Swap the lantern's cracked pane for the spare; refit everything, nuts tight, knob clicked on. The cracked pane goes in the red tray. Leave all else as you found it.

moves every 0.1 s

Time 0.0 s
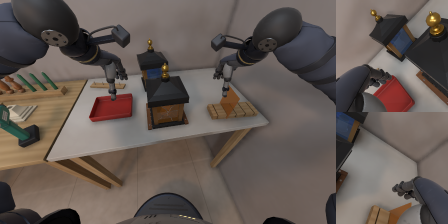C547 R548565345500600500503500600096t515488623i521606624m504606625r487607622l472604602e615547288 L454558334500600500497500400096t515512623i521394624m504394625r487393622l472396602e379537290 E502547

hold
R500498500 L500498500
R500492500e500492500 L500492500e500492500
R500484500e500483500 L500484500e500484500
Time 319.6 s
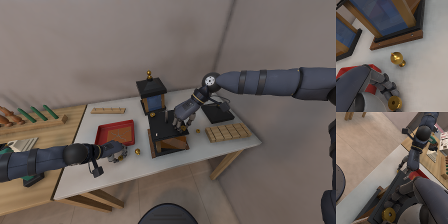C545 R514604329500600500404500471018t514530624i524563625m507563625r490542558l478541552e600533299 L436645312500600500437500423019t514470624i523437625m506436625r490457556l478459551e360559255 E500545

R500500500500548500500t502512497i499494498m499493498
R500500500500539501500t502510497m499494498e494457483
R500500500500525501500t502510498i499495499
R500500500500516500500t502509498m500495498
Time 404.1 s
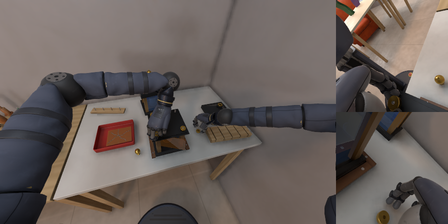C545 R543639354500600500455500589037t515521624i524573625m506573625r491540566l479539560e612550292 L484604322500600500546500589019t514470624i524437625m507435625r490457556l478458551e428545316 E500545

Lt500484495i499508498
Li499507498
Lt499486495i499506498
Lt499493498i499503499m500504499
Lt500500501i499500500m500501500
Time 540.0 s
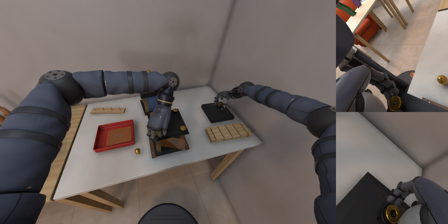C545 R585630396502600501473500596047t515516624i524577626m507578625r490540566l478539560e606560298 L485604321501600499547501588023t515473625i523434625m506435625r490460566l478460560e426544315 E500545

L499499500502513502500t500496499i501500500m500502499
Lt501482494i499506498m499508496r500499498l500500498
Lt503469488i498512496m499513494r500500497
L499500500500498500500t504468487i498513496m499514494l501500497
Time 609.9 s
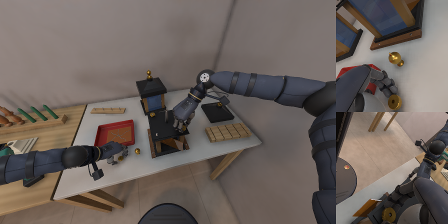C545 R514603329500600501426500432019t515529624i524563625m506563625r490543556l478542551e594546306 L436645311499600502437501422035t515478624i523428625m506428625r490460566l479461560e360559255 E500545

R499501500500446499500t500513496i499495498m500495498
R499500500500446499500t500515496i499493498m500494498e453501520
R499500500500446499500t500516496
R499500500501446498500t501519494i498492497m500492497e459492511
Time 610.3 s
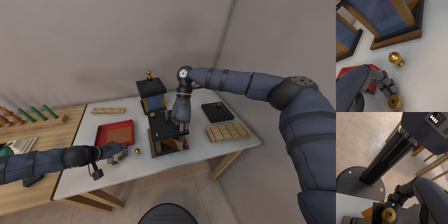C545 R514603329498600500496500400018t515530624i524563625m506563625r490543556l478542551e577547313 L436645311499600502437501422035t515478624i523428625m506428625r490460566l479461560e360559254 E500545

R499501500501446498500t500518495e460479507
R500500500500457498500t500516495i498493498m500494497e470474502
R500500500500478499500t500515496 Lt500499500
Ri499493498
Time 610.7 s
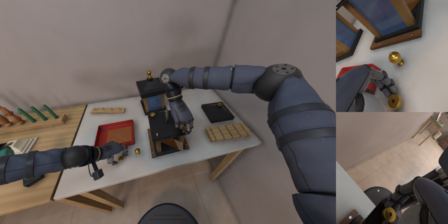C545 R514603329499600499551500414018t515530624i523564625m507563625r490543556l478542551e566540315 L436645311499600502437501422034t515478624i523428625m506428625r490460566l479461560e360559255 E500545

hold
hold
R500498500
R500496500t502514496i499494498m499494498
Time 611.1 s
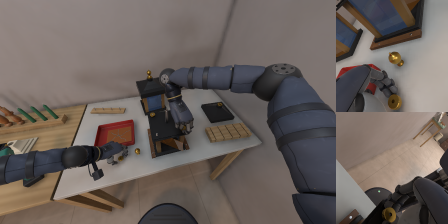C545 R514603329499600500552500414018t514530624i524563625m507564625r490543556l478542551e565539315 L436645311499600502437501422034t515478624i523428625m506428625r490460566l479461560e360559255 E500545

Rt502513496
hold
hold
R500490500t502514496m500493498 L500486500
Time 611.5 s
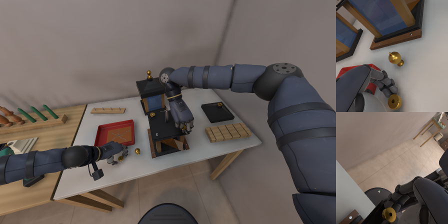C545 R514602329500600500551500414018t514530624i524563625m506564625r490543556l478542551e565539315 L436645311499600502437501422034t515478624i523428625m506428625r490460566l479461560e360559254 E500545

R500481500500501500500t502516495i499492498m500492497e500487497 L500471501501501500500
R502479500500506500500 L504460504501508500500
R504484500500513500500 L508457506500515500500
R506492502500522500500t502515496i498493498m500493497 L512456511499522500500
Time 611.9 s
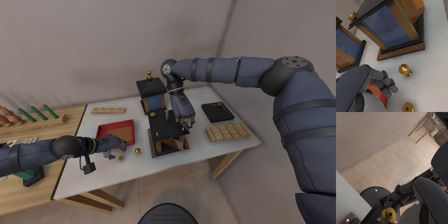C545 R515595329500600500543500410018t514531624i524563625m506564625r490543556l478542551e567535314 L437630313499600503429502429034t515477624i523428625m506428625r490460566l479461560e359555250 E500545

R508498504500528500500t502513496i498494498 L515456514499527500500
R509502504500532500500t502512497m500494498e524500494 L516454516499531500500
R510502503500535500500e528499492 L517454516499533500500
R510501502500537500500e531500490 L519459516499535500500
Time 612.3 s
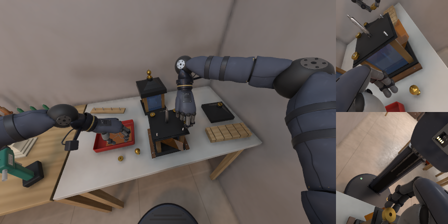C545 R518595330500600500499500400018t514530624i524563625m506564625r490543556l478542551e577535311 L443611319500600502406500466034t515477624i523428625m506428625r490460566l479461560e362549260 E500545

R510501503500537500500e532500488 L520467517499536500500
R510501504500537500500t501512497i499495499e534499485 L520476518499537500500
R510501504500537501500e535500483 L520482519499537499500
R510501503500537501500t501511497m500495498e534498481 L520488518499538499500
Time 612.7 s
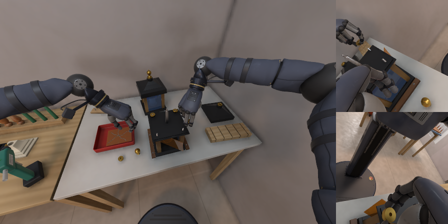C545 R522595332500600500446500416019t514530624i524564625m506564625r490543556l478542551e591535305 L452599326501600501402501519034t515477624i523428625m506428625r490460566l479461560e372544280 E500545

R510500502500537500500t501510497e533495478 L520491518500538500500
R510499502500537500500t501509498m500496499e531495477 L521495518500539501500
R510500503500537501500t501508498i499496499e530497476 L521497519500539501500
R510500504500537501500e527494475 L521499519500539500500
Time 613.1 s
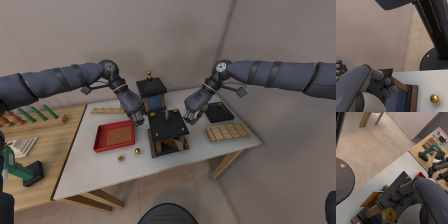C545 R526595333500600500410500456019t514530624i523564625m506564625r490543556l478542551e604533296 L460596334501600500428501569034t515477624i523428625m506428625r490460566l479461560e390543299 E500545

R510500503500537500500t501507498e524491474 L520500519500539500500
R510500502500536500500e520489475 L520501518501539501500
R509500502500536500500e519493476 L520501518501539501500
R509502502500535500500t501508498m500496498e516496479 L520501519501539501500
